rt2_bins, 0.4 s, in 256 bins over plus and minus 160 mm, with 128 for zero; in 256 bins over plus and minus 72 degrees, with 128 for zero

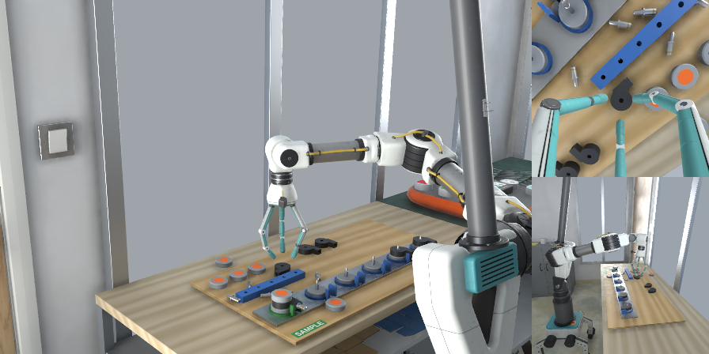R 670 -20 67, -6 0 -100, 92 40 -5, 47, tips 0 -31 199, 26 15 199, -26 15 199. Base. Camera -555 967 742, 77 -58 -28, -60 -80 1

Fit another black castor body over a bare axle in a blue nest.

0 128 128 106 127 127 134 172 128 127 128 129 129 128 127 129 128 128 128 128
